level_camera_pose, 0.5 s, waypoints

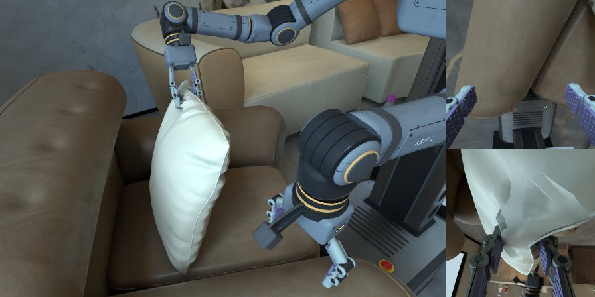R -101 320 681, 16 78 -61, 94 6 32, 40. L 117 401 276, -1 99 12, -57 -11 82, 106. Camera 1109, -1 58 82, 100 2 0
R475580420516578439594506532040 L529600319499599512443489582106

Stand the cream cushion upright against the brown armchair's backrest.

R450578415494586449598515513030
